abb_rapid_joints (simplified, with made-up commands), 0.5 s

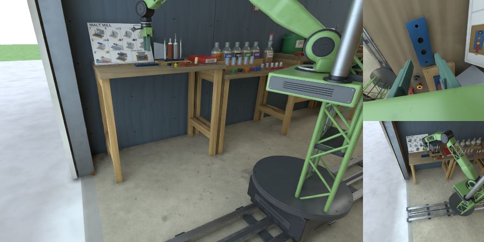R joints -16 51 73 0 56 -55, 995 273 898, 0 1 -100, 95 -32 0, 51. Torso joints 583. Base. Camera -192 1126 1018, 65 -65 -40, -70 -71 1
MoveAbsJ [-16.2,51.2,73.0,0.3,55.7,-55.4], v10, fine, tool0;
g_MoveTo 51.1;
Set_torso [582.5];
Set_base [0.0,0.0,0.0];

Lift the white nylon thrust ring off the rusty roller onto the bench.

MoveAbsJ [-12.0,45.4,74.4,-0.1,60.0,-59.8], v300, fine, tool0;
g_MoveTo 37.2;
